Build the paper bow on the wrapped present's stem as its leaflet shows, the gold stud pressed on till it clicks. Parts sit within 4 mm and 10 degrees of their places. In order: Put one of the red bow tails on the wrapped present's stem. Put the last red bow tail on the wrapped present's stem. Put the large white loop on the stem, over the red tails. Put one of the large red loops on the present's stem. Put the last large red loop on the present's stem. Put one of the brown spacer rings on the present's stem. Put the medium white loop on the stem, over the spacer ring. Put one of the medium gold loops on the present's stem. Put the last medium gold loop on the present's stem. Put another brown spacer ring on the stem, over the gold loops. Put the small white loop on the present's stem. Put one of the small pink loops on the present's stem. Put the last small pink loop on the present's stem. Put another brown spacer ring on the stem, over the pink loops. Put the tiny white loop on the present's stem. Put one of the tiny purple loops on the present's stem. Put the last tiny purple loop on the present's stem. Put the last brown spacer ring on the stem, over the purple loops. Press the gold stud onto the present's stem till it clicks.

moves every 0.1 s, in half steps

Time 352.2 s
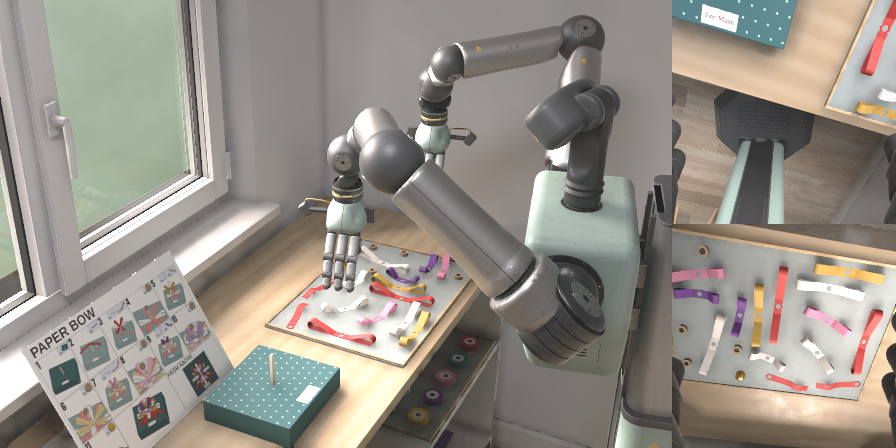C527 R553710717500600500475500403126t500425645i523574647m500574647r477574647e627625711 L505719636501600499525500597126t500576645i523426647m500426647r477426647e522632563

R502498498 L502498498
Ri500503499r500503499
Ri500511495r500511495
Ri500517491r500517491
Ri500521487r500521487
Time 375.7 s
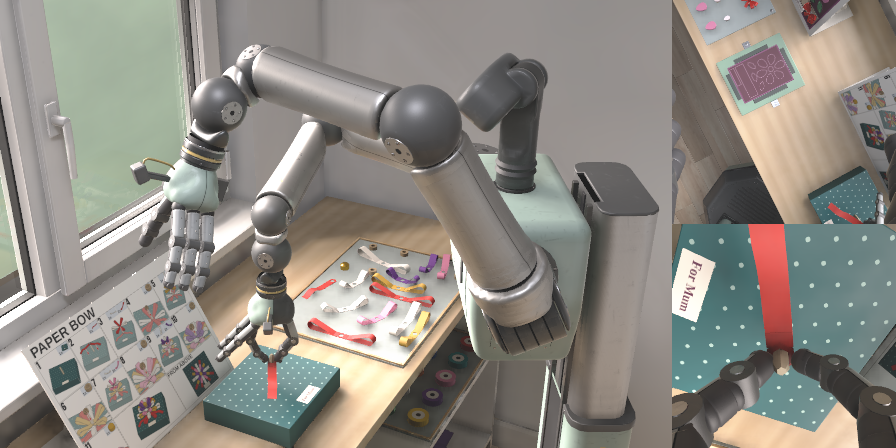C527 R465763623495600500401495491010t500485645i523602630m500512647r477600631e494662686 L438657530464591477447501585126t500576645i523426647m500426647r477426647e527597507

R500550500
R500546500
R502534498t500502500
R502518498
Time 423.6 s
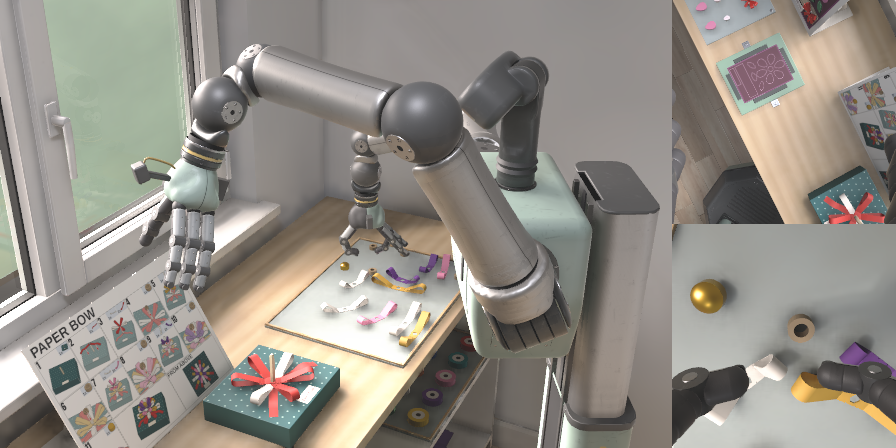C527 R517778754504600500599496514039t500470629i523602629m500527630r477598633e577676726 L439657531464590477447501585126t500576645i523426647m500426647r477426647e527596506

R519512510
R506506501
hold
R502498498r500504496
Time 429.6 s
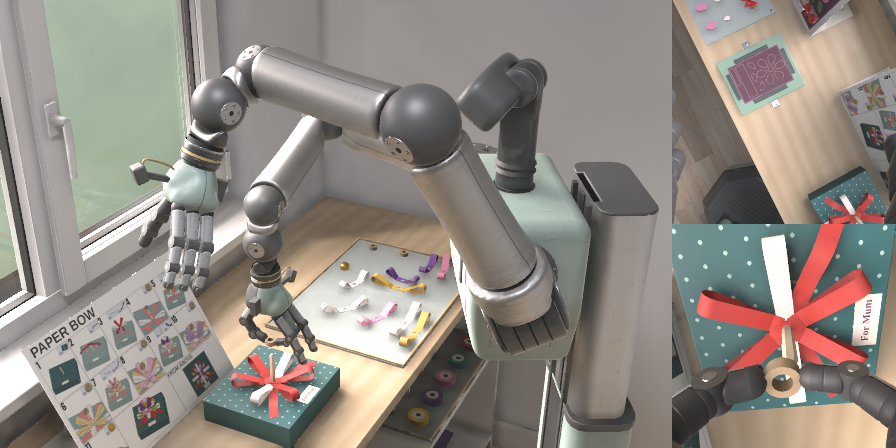C527 R466758625502600502591499458017t500481628i523582643m500516630r477582643e494658686 L438657530464591477447501585126t500576645i523426647m500426647r477426647e528596507

R507508475t500502500i500503499m500497499r500503498
R505504491i500505497r500505497
Ri500506497r500506497
Ri500505497r500505497
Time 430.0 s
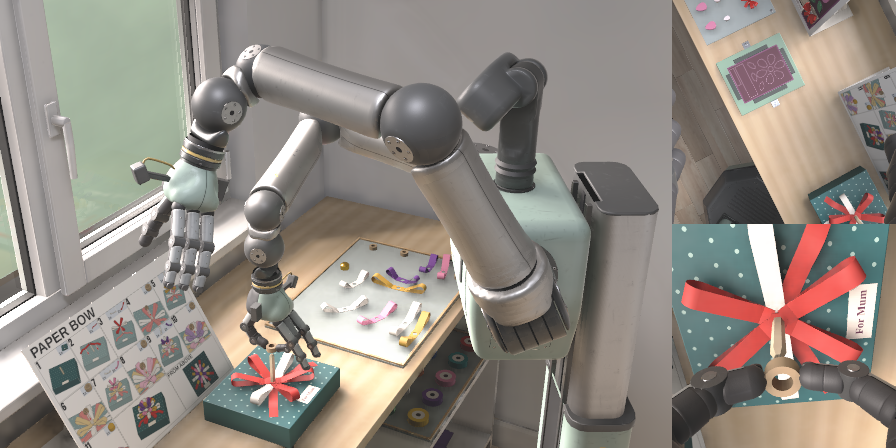C527 R466760623502600502591499458018t500481629i523587640m500516631r477588640e493659683 L438657531464590477447501585126t500576645i523426647m500426647r477426647e528596507

hold
Ri500502499r500502498
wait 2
R502498502
hold
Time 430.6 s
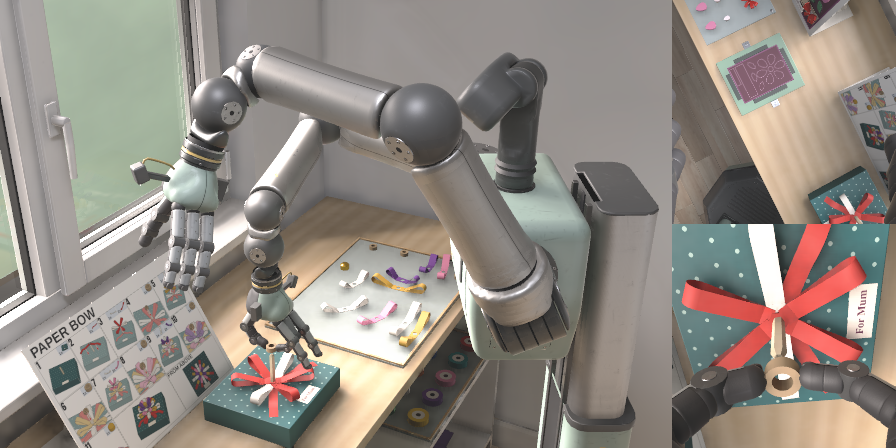C527 R466760623502600502591498458018t500481629i523590639m500516631r477591638e493659684 L438657530464591477447501585126t500576645i523426647m500426647r477426647e528596507

R502498500
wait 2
R502502500
R502506502500500502500
R500508502
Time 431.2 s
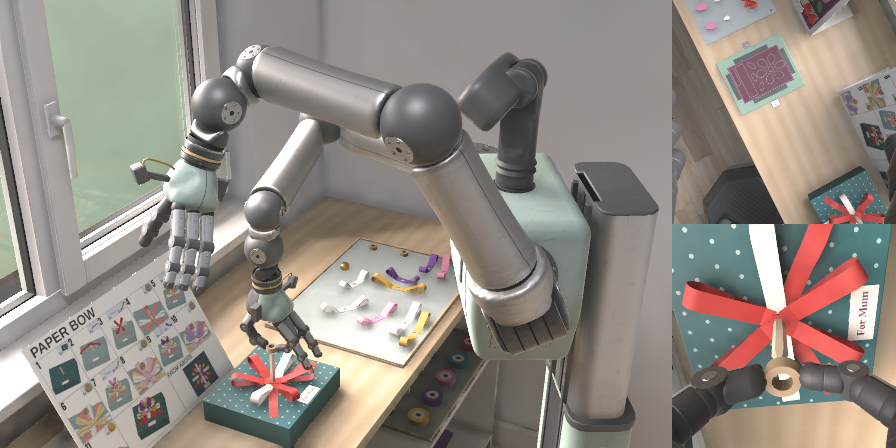C527 R466760623502600502591499458018t500481629i523590639m500516631r477591638e493660684 L438657530464591477447501585126t500576645i523426647m500426647r477426647e528596507

R500508502500500502500
R502510502
R502512500
R502512500
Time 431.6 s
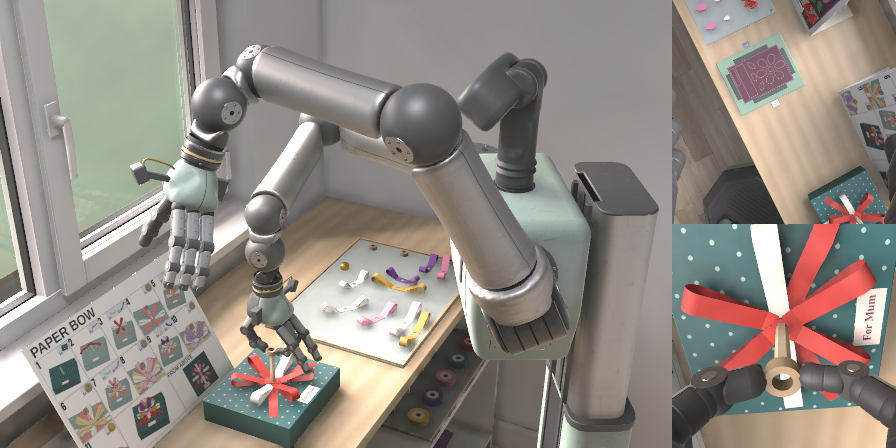C527 R466763624501600502591500458018t500481629i523590639m500516631r477591638e493661684 L438657530464591477447501585126t500576645i523426647m500426647r477426647e528596507

R502512500
R502516500
R502522500e495508494
R502530500e496512496
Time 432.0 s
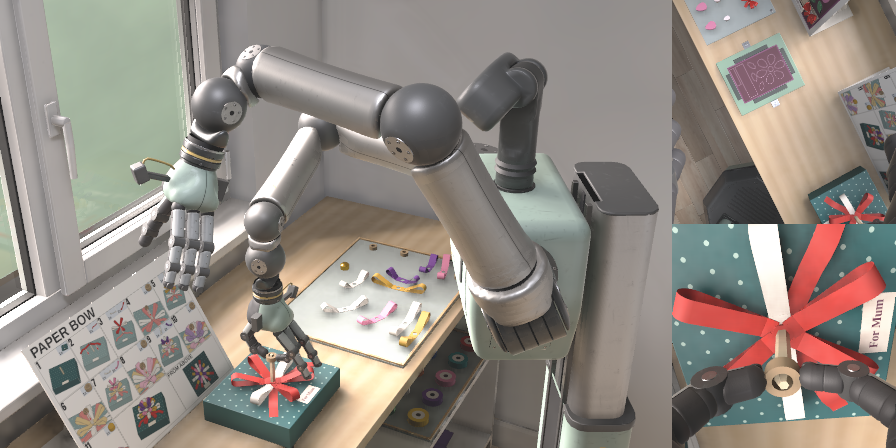C527 R466766624501600502591500458018t500481629i523590639m500516631r477591638e492663683 L438657530464591477447501585126t500576645i523426647m500426647r477426647e528596507

R502532500e496518496
R502536500e493524493
R502532498e493520493
R502530498
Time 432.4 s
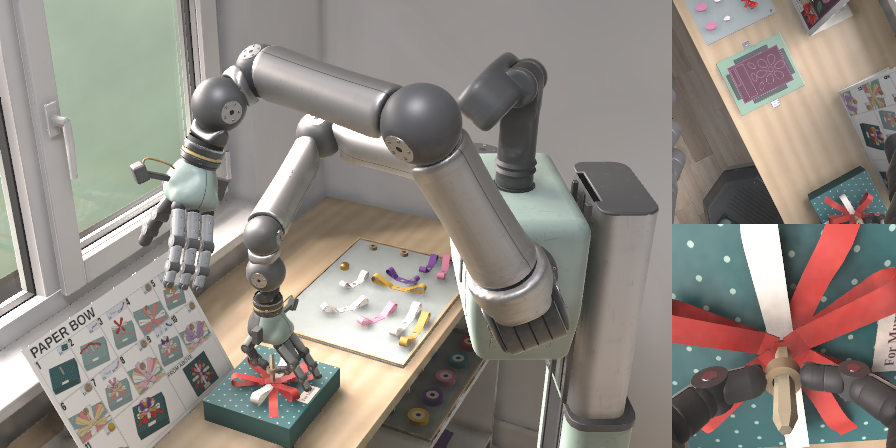C527 R466774624501600502591499458018t500481629i523590639m500516631r477591638e491667682 L438656530464590477447501585126t500576645i523426647m500426647r477426647e528596507

R502526500
R502514500
hold
hold
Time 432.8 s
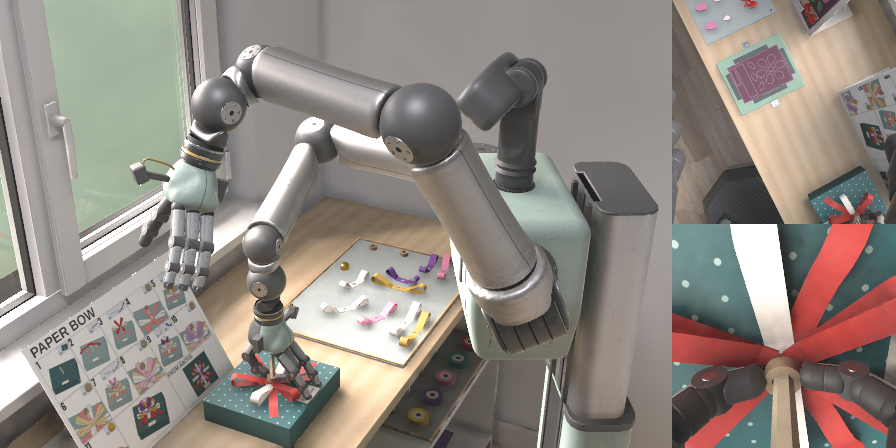C527 R466778624501600502591500458018t500481629i523590639m500516631r477591638e490669681 L438657530464591477447501585126t500576645i523426647m500426647r477426647e528596507

hold
R502500500t500501499m500498499
R502502500t500500499m500499500
R502502500t500499500m500501500
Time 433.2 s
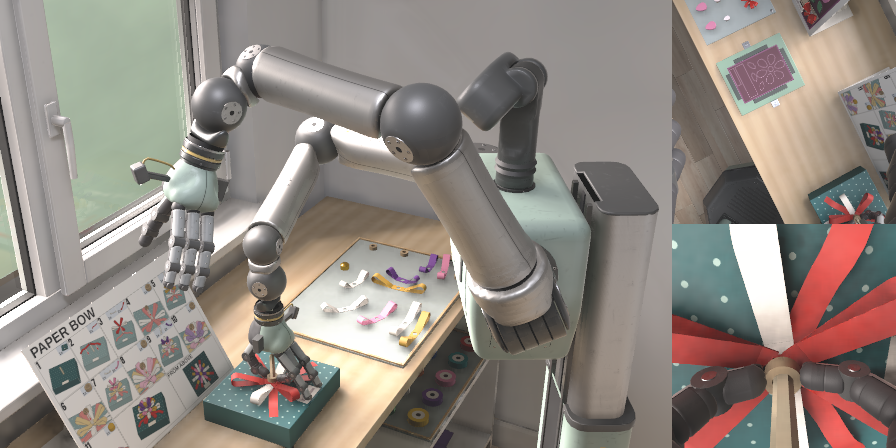C527 R466779624501600502591500458018t500480629i523590639m500517631r477591638e490670681 L438657530464591477447501585126t500576645i523426647m500426647r477426647e528596507

Rt500499500
Rt500499500m500501499
R502496500t500498500m500501500
R502486500t500494500i500501499m500506500r500501500
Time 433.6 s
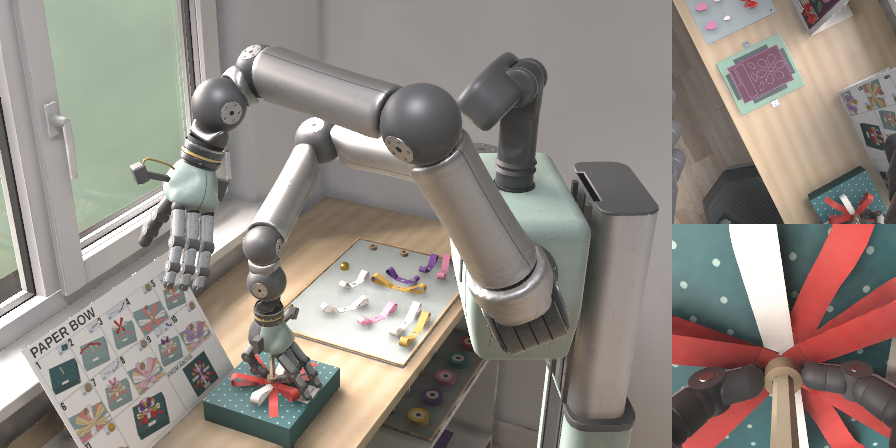C527 R466779624501600502591500458021t500480629i523590639m500518631r477591638e490670681 L438657530464591477447501585126t500576645i523426647m500426647r477426647e528596507

R502470504t500493500i500506495m500508500r500506496
R503450524t500495500i500509493m500506500r500508494
R503438550498500500500i500509493r500508494
R508452572r500506495
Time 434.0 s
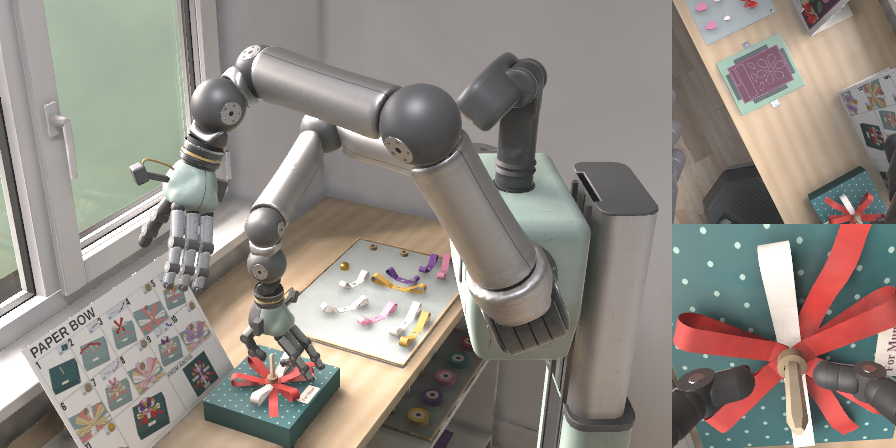C527 R466769629501600501591500458033t500474629i523598633m500525631r477598633e495664688 L438657530464591477447501585126t500576645i523426647m500426647r477426647e528596507

R511472579498502500500i500504497r500504497e549482563
R509484565i500503498e539488546
R506490540r500503497
R504496516500500498500r500502498
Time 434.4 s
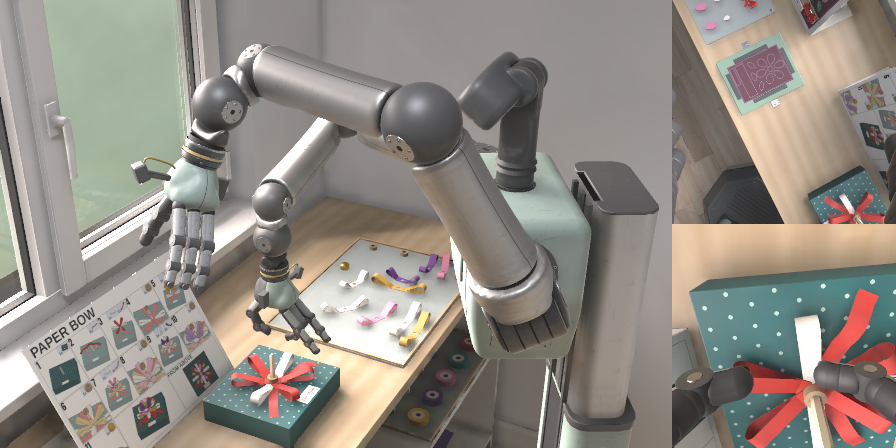C527 R468765643501600500590499457034t500473629i523603629m500525631r477601630e504662699 L439656531464590477447501585126t500576645i523426647m500426647r477426647e528596507

hold
R502498498r500503498
hold
hold
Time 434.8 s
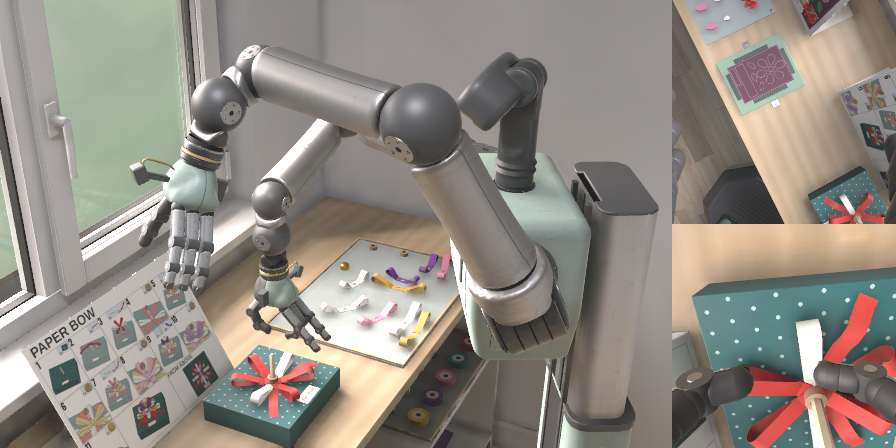C527 R468765643502600500590498457034t500473629i523602629m500525631r477602630e504662699 L438657530464591477447501585126t500576645i523426647m500426647r477426647e527596507

Rt500495506m500506505
Rt500482515m500521514
Rt500466517m500538516r500500501
Rt500459511m500541510
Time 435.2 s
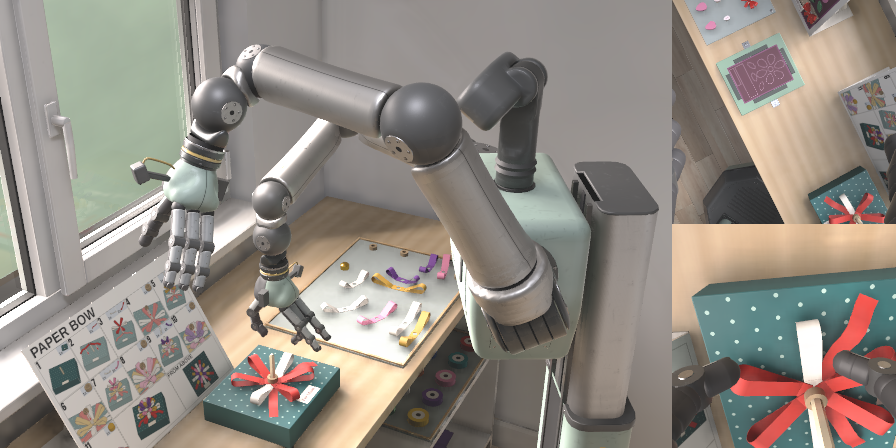C527 R468765643502600500590498457071t500457642i523602629m500546645r477604628e504662699 L438657531464591477447501585126t500576645i523426647m500426647r477426647e528596507

Rt500471504
Rt500481498m500513498
Rm500504499
hold
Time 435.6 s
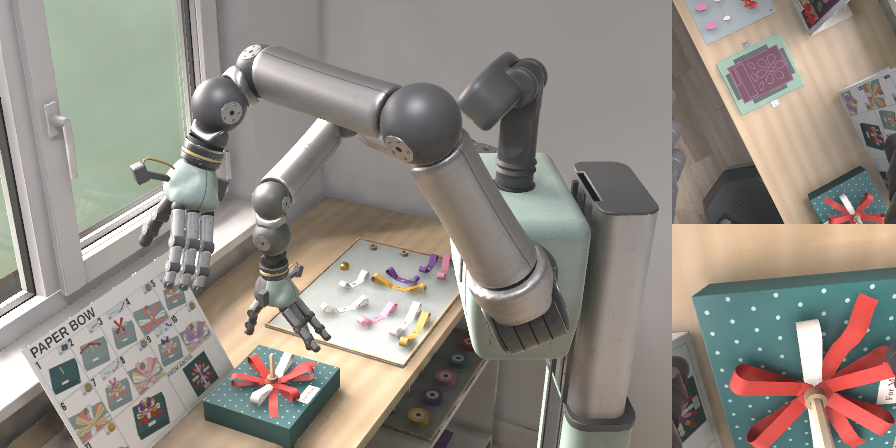C527 R468765643502600500590498457126t500428646i523602629m500573647r477602630e504662699 L438657531464591477447501585126t500576645i523426647m500426647r477426647e528596507

R502498500t500500499m500498500
R503496506t500505500m500494500
R505494511t500508500m500491500
R509496523t500510500m500490500
